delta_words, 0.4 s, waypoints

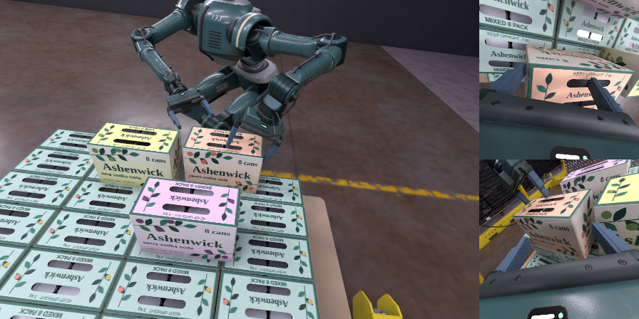R -109 465 724, 52 21 -83, -85 15 -50, 110. L 66 460 566, -32 94 -6, -94 -31 12, 110. Camera 1072, 6 66 75, 100 -9 0

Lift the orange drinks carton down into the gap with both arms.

R right 0 L left 17 away 9 tipaway 1 ccw 1 tipleft 2
